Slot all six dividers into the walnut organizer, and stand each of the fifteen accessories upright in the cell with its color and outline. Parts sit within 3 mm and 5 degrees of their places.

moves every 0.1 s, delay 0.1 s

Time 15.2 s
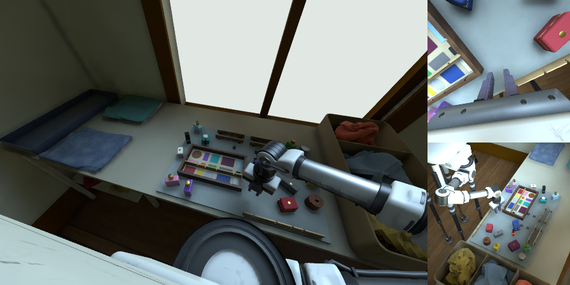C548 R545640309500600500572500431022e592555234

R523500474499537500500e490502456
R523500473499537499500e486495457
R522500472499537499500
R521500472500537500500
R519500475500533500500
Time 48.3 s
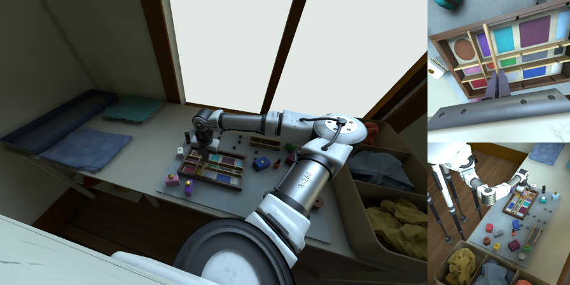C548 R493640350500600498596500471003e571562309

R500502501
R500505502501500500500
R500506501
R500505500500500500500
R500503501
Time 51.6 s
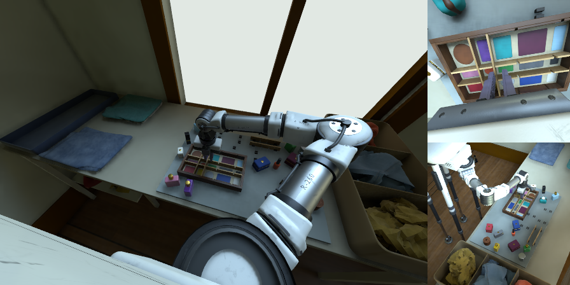C548 R498641354501600501598499481016e573562307

R552500531500472500500
R555500533500470500500
R556500533500469500500
R556501533500469500500
R555501533501469500500
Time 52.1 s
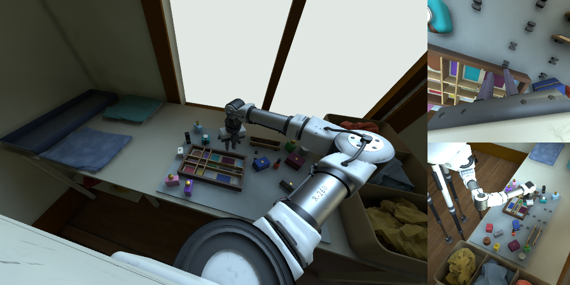C548 R526640370500600500595500532022e580566299

R555500534501469500500
R555500534501469499500
R555500534501469499500
R554500533500470500500
R550500531500472500500
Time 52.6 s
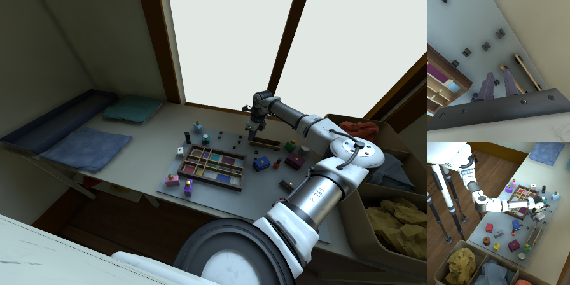C548 R560641389500600500558500581022e579573303

R543500527501476499500
R529500518501483499500
R516500511501490499500
R506500506
hold
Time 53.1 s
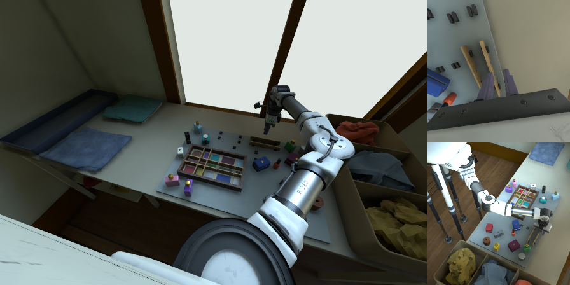C548 R576641399499600500530500595022e574576309

hold
hold
hold
hold
R498502495
R497505490
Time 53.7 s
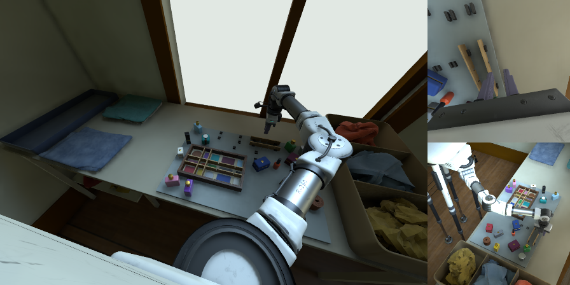C548 R577641399500600500529500596022e574576309

R496515485
R495523485
R497522490
R499515496500499500478
R500509499
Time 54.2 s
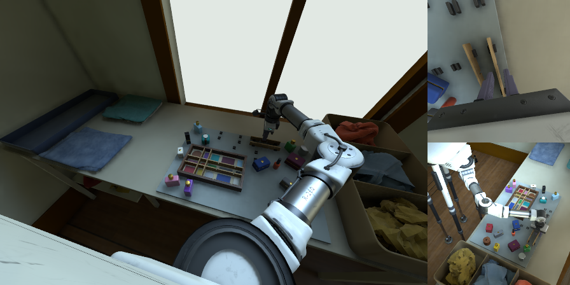C548 R575649393500600500529500596022e578579303

R500504500
hold
hold
hold
R500494500
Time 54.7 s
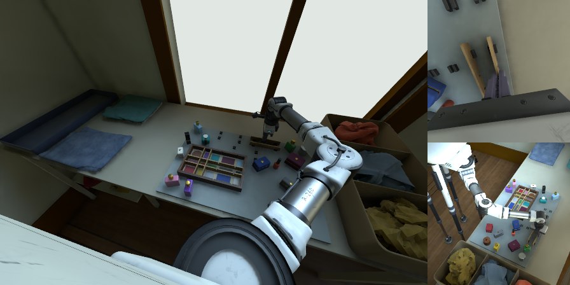C548 R575651393500600500529500596003e578580303

R500487500
R500476500
R500468500
R498473497499498500500
R493484493499494500500
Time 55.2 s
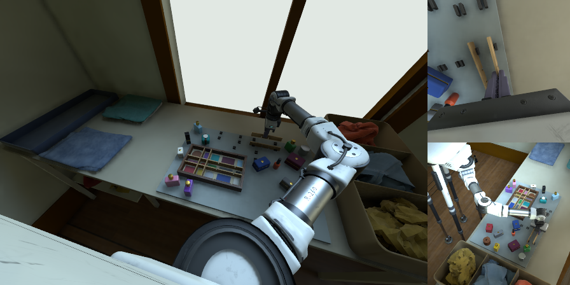C548 R575642393500600500529499596003e579575303

R485493484500486500500
R477497474500478501500
R469499466499471501500
R464500461499466501500
R462500459499464501500
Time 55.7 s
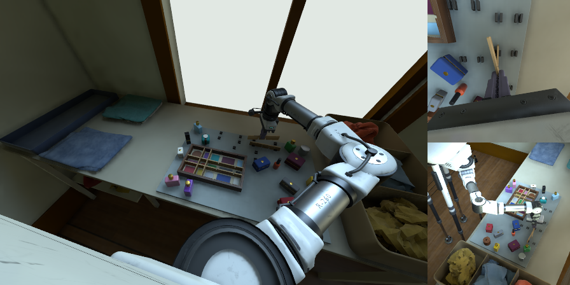C548 R565637383500600500497500600003e584571295

R462500458499464501500
R461500457499464501500
R461500457499464501500e508504483
R461500458499463501500e507504485
R462501459499464501500
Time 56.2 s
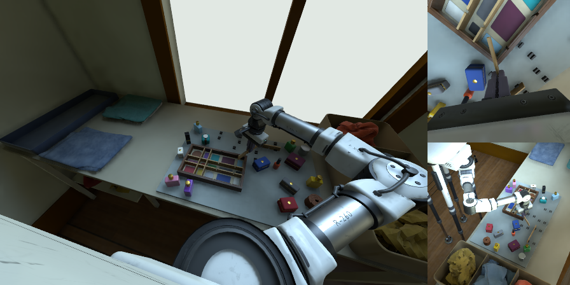C548 R544637360500600499436501577003e590570283

R466501463499468501500
R471501469499473501500
R480505479499481501500
R489509488499489501500
R495507495
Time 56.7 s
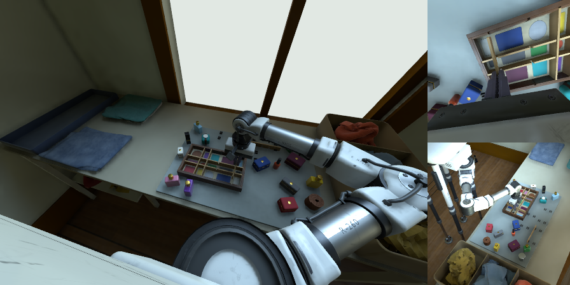C548 R528638343500600498405501533003e591570279

hold
hold
hold
R501503500
R501505499
R501506499
